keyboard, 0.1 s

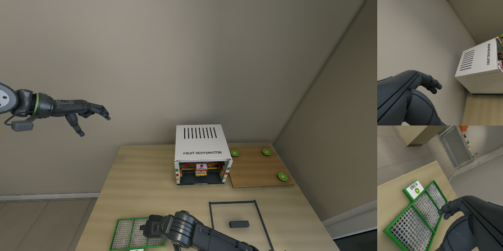R -120 644 123, -3 95 30, -100 -2 -6, 76, tips 13 -5 104, 20 83 106, 5 84 105, -8 33 55, -18 33 50. L -311 296 335, 15 98 15, -68 21 -70, 77, tips 13 6 104, 20 -84 105, 5 -84 105, -8 -33 55, -18 -33 50. Base. Camera 718, 0 67 75, 100 0 0

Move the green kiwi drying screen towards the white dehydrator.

R> a16 f4 s14 k3 l1
